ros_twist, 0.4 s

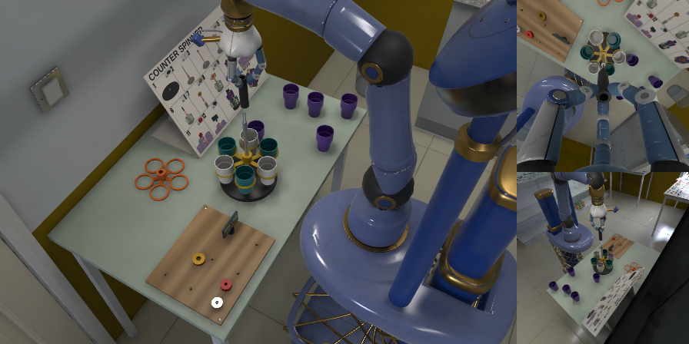R 450 -28 390, 0 0 -100, 7 -100 0, 15, tips 0 -15 146, 15 8 147, -13 8 146. Base. Camera -34 688 1156, 32 -52 -79, -86 -50 -2

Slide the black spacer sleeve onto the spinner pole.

twist: {linear: {x: -0.001, y: 0.003, z: -0.099}, angular: {x: 0.00, y: -0.08, z: 0.00}}
gripper: {position: 0.001}
thumb: {thumb_x: 0.000, thumb_y: 0.000, thumb_z: 0.000}
index: {index_x: 0.000, index_y: 0.000, index_z: 0.000}
middle: {middle_x: 0.000, middle_y: 0.000, middle_z: 0.000}
cmd_vel: {linear: {x: 0.000, y: 0.000}, angular: {z: 0.000}}
